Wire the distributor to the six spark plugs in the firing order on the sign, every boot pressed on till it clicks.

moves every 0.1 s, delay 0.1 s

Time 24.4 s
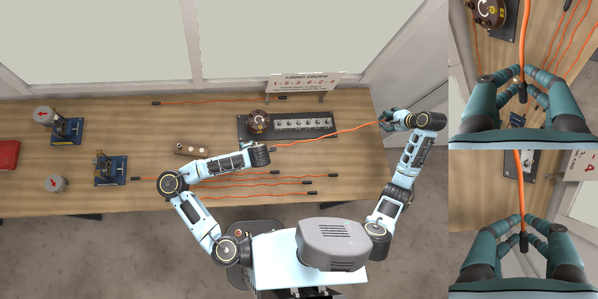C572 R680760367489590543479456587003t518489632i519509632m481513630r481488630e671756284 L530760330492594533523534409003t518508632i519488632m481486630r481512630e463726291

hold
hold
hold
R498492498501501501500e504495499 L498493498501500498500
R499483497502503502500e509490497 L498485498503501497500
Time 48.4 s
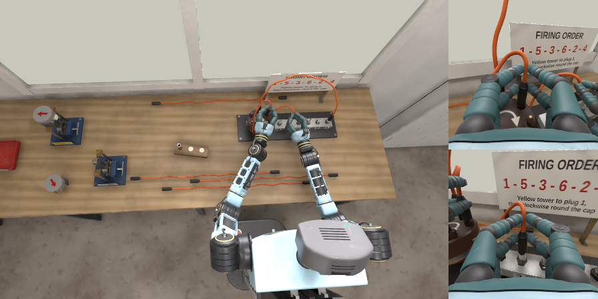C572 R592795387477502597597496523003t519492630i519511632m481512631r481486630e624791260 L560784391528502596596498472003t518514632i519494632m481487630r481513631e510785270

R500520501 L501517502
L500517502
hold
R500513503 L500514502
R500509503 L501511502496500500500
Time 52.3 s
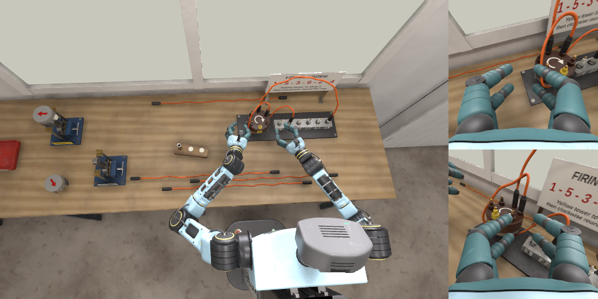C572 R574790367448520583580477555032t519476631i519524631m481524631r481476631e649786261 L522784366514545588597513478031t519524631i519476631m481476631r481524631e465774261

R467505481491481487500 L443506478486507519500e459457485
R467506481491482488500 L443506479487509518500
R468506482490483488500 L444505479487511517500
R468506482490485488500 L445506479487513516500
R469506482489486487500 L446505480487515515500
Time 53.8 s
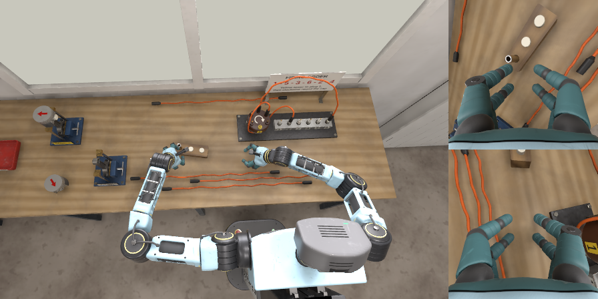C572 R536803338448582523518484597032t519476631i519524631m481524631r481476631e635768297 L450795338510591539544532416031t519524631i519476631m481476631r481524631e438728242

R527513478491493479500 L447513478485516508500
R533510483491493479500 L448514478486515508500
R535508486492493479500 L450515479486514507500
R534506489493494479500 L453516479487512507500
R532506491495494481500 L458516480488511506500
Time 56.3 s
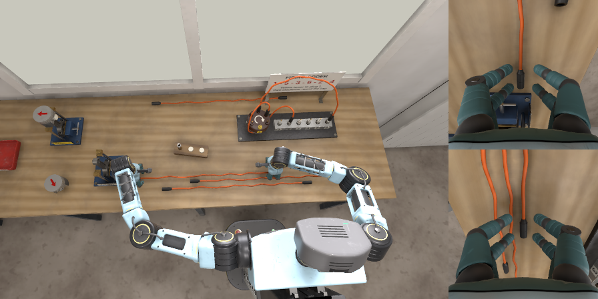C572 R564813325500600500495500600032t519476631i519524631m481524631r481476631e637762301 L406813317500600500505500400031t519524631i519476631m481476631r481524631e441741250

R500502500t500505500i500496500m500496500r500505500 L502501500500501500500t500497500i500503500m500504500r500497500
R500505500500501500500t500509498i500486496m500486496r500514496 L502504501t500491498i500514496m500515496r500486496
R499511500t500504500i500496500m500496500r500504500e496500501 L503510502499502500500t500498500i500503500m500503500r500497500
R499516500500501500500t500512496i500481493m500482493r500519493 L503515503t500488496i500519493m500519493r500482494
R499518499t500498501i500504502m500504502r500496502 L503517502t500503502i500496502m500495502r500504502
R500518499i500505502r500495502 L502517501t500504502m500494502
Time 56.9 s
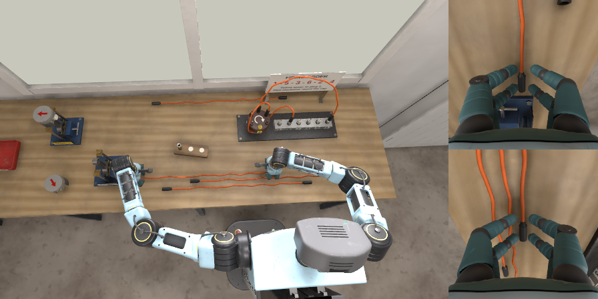C572 R564816325500600500496500600014t519484630i519514629m481514629r481486629e636762301 L406816318501600499504499400016t519517630i519485629m481485629r481515629e442744252

R500515499 L502515499
R501513499 L502512499i500495501
R501510499 L501509499
R501508499t500505500i500495500m500495500r500505500 L501507499t500494500i500505500m500505500r500496500
R501506499t500504500i500495500 L501505499i500505500
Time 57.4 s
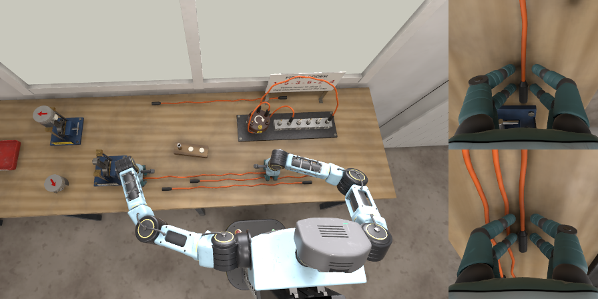C572 R563823325500600500496500600022t519481631i519519631m481519631r481481631e636764299 L407823319501600499503499400025t519521631i519480631m481480631r481520631e444747255

R501506500t500504500i500495500m500495500r500505500 L501505499t500494500i500505500r500495500
Rt500504500i500495500m500495500r500505500 L501506499500500500500t500494500i500505500m500505500r500495500
Rt500504500i500495500r500505500 Lt500494500i500505500m500505500r500495500
Rt500504500i500495500m500494500r500506500 Lt500493499i500505500m500501500r500499500
Rt500504500i500495500m500499499r500501499 Lt500493500i500505500r500501500
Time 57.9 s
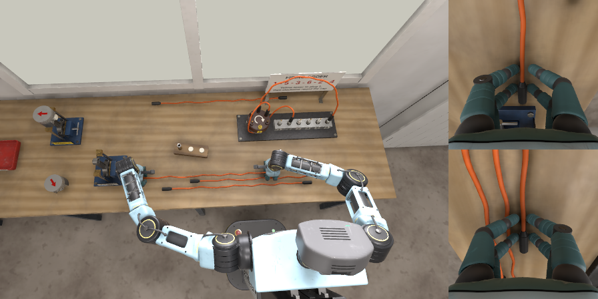C572 R564823325500600500496500600008t519487631i519512631m481517632r481484632e635764299 L407823318500600500503500400011t519514632i519487631m481483632r481514631e444748255

Rt500504500i500495500m500499499r500501499 Lt500494500i500505500
Rt500505500i500494500 Lt500494500i500505500
Rt500501499i500498499m500498499 Lt500493499i500507499
Rt500515493i500477488m500477490r500523490 Lt500492499
Rt500528482i500460469m500459473r500541473 Lt500490496i500513495m500511496r500489496
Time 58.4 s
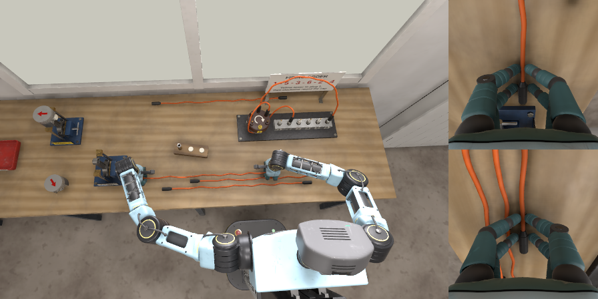C572 R564823325499600500496500600004t519489632i519510632m481516631r481484631e635764299 L407822318501600500503500400005t519509633i519489632m481483632r481516631e444748255

Rt500536473i500452453m500452458r500549457 L501506501t500476486i500534479m500533482r500468482
R500503500 L501504502t500465474i500547459m500546464r500454464
R500499499 L501500501t500462470i500550451m500548458r500452457
R500492499 L501493501
R500484499 L501485500t500462470
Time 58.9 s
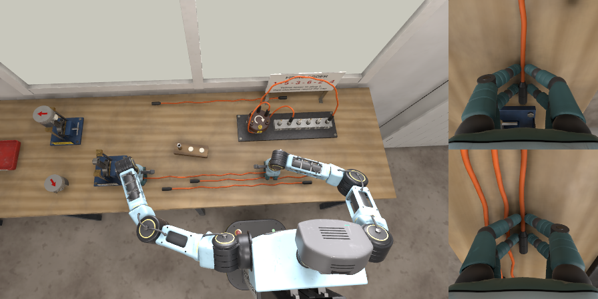C572 R564823325499600500496500600004t519490631i519509631m481513630r481486631e635764299 L407822318501600499503499400003t519509632i519489632m481486631r481513631e444748255

R500475499 L502475499
R500471498 L504469497
R500472498 L504470498
R499477499 L504476499
R499486499 L503485499
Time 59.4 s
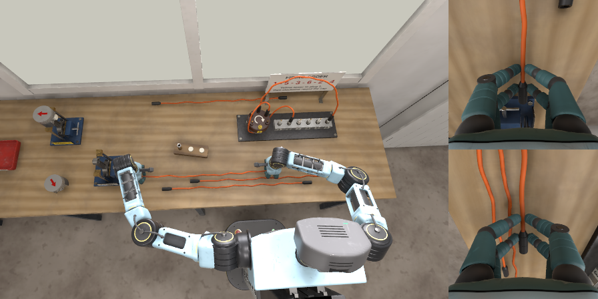C572 R563813325500600500496500600004t519490631i519509631m481513630r481486631e636762301 L407813319500600500503500400003t519509632i519489632m481486631r481512631e442743252

hold
L501497499
R501499499
hold
R502499500 L502498499
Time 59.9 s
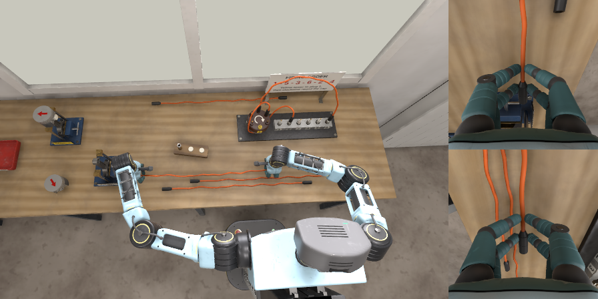C572 R562810325500600500496500600004t519490631i519509631m481513630r481486631e635761302 L408810319500600500503500400003t519509632i519489632m481486631r481512631e441741251

R504494501501501501500 L504493500502499500500
R508487502503503503500 L507487502504498499500
R517480505505505506500 L515479505508496496500
R527475509508508509500 L525474509511494494500
R536472515510510512500e546490488 L536470515514492492500
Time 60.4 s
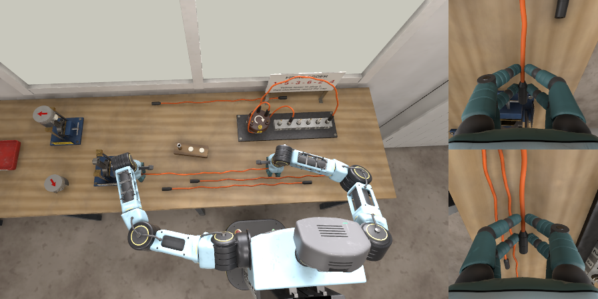C572 R565806327497600503499497600004t519490631i519509631m481513630r481486631e639760301 L410806320502600504506504400003t519509632i519489632m481486631r481512631e440738248

R541472520511511513500 L545469520515490491500
R543473523511511514500 L551470523515490490500
R541475523511511513500 L554472524514490489500
R536478522511511513500 L555474524513490489500
R530481520511511512500 L556476523512490489500
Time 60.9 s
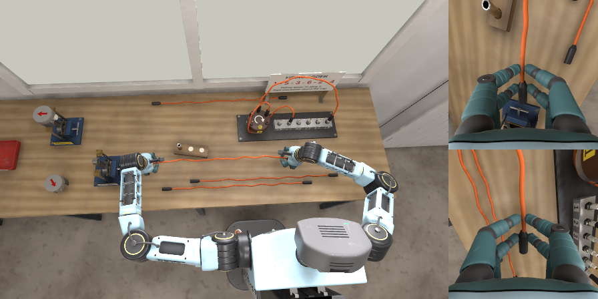C572 R581794336479596520517483597004t519490631i519509631m481513630r481486631e661756294 L428794330511596526521523405003t519509632i519489632m481486631r481512631e438727242

R524484518510511512500 L557477522511490488500
R520486517510511512500 L558477522510490487500
R516488516510510512500 L559478522510490487500
R513490516510510512500 L560479522510490487500
R510491516510510513500 L560481522510491487500
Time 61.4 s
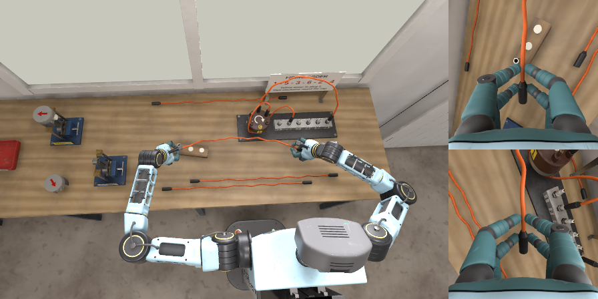C572 R591787345467586538537474589004t519490631i519509631m481513630r481486631e673753284 L453784341521588543540532414003t519509632i519489632m481486631r481512631e438725241

R509492515510511513500 L560482522510491486500e502522511
R508493516511511513500 L560484522510491485500e504525515
R507493516511511514500 L560485523510492485500e506528518
R508494518511512514500 L560486523510492484500
R508495519512512515500 L560488523510492483500
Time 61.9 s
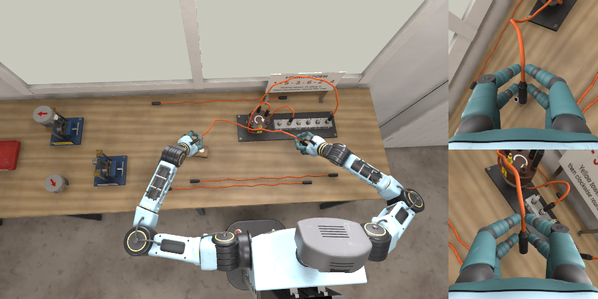C572 R594783353459572556556471578004t519490631i519509631m481513630r481487631e678753277 L479776352531575559558534426003t519509632i519489632m481486631r481512631e439734246

R509499520512512515500 L560492524510491483500
R509502520512512515500 L559496524511491482500
R510504520512513515500r500547458 L557499525511492482500
R511505521512513515500 L555501524512492482500
R511505521512513516500 L552502524512492482500
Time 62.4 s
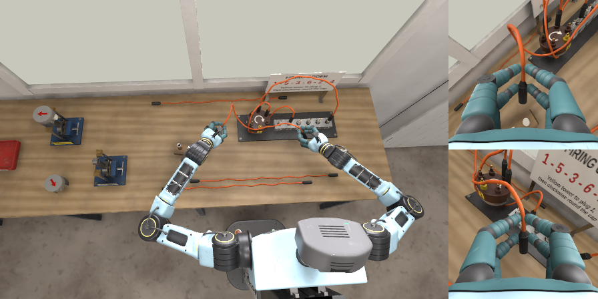C572 R597782363457551575575474561003t519490631i519509631m481513630r481487630e678758271 L505773364539556573575527440003t519509632i519489632m481486631r481512631e446751257

R511505522513513516500e482532486 L550503523512492481500
R510505522513513516500e475537486 L546504523512492482500
R510505522512513515500e467541485 L541504523512492482500
R508505521511512514500e460542485 L535504522511493483500
R507505520511511513500e455539486 L530504521511493484500
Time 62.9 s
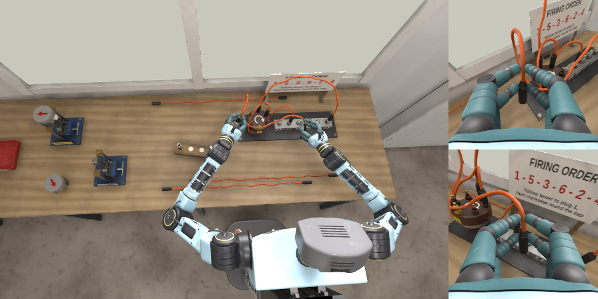C572 R602784374463527589590485542003t519490631i519509631m481513630r481487630e670772265 L526773376541530586587514453003t519509632i519489632m481486631r481512631e464772264

R506504518510511512500e453534489 L526505519510494486500
R505504517508510511500e454529493 L523505518509495488500
R504504517507508509500 L520505517507496490500
R503503517506506507500 L517505516505496492500
R501503515504504505500 L513504514504497495500
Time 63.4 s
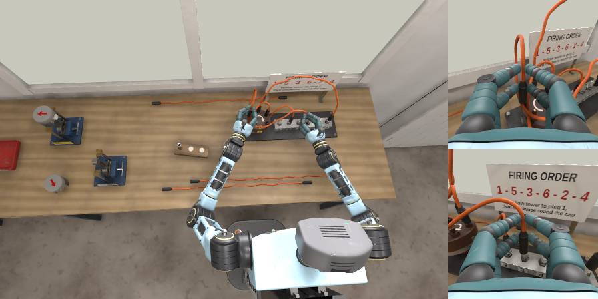C572 R605786383473509596596497527003t519490631i519509631m481513630r481487630e652785261 L538774385539509592592501461003t519509632i519489632m481486631r481512631e484783266

R500502512 L510503512
R499500508
hold
R500499500500501500500
R500499499 L500500500
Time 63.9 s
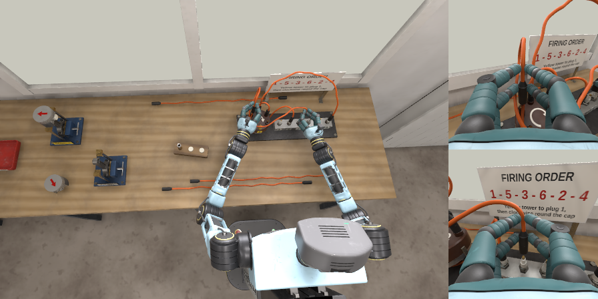C572 R605787388476504597597501524003t519490631i519509631m481513630r481487630e645788263 L542775390536504593593499464003t519509632i519489632m481486631r481512631e492784269

hold
hold
hold
R500505500 L499505500
R500510500 L498510501
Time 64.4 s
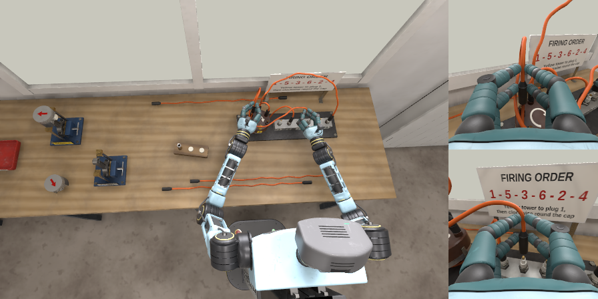C572 R605786388477504597597501523003t519490631i519509631m481513630r481487630e644788263 L541775390536504593593499464003t519509632i519489632m481486631r481512631e492784269

R500514499 L498514501
R500514499 L499515501
R499513499 L500514500
R500513500 L500515500
R500515500 L500516499
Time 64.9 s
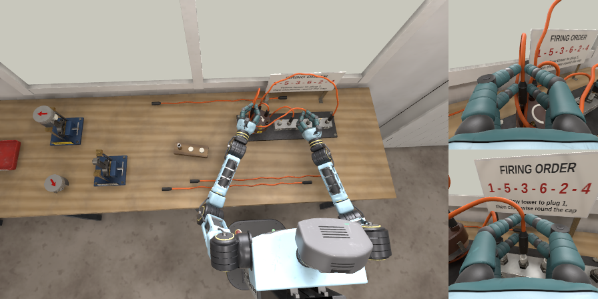C572 R605792388477504597597501523003t519490631i519509631m481513630r481487630e641789261 L541780391536504593593499464003t519509632i519489632m481486631r481512631e493785269

R500516499 L500518499
R500516499 L501519499
R500517500 L501519501
R501518501 L501521502
R500516502 L501522502
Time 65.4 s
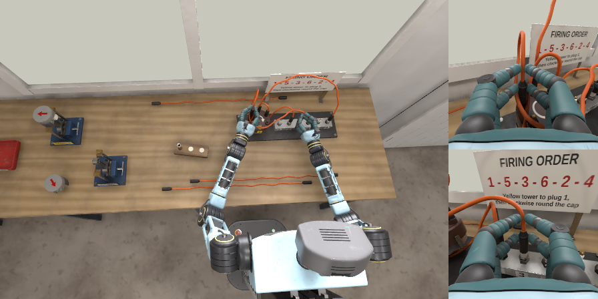C572 R604796387477503597597500523003t519490631i519509631m481514631r481487630e636790261 L541783390536502593593499464003t519509632i519489632m481486631r481512631e493785268

hold
hold
R501513503 L501515504
R501510503 L501511504
R501505503 L501507504
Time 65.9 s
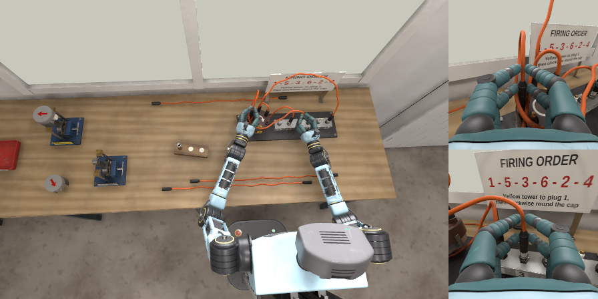C572 R604796387477501597597500523003t519490631i519509631m481514631r481488630e635790261 L541784390536501593593500464003t519509632i519489632m481486631r481512630e494785268

R501501503 L501503504
L501502503
R501501502
L501503502
hold
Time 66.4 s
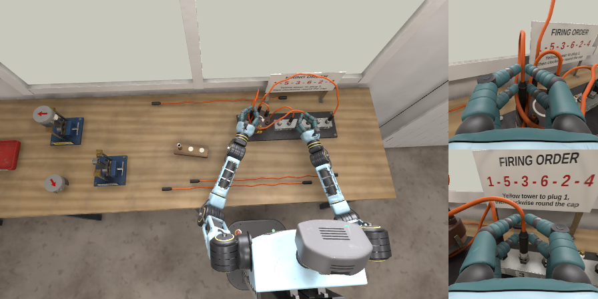C572 R604796388477504597597501523003t519490631i519509631m481514631r481487630e637790261 L541784390536504593593499464003t519509632i519489632m481486631r481512631e493785268

hold
R501500501 L501501502
R501499501t500535474i500453454m500453458r500546459 L501499502i500549452r500454458
Rt500526483i500461470m500461472r500538473 L501498502t500471480i500540468m500539472r500462472
Rt500507495i500486491m500484492r500515492 Lt500492493i500516490m500516492r500485492
Rt500492500i500508499m500503500r500495500 Lt500509499i500494499m500497500r500505500
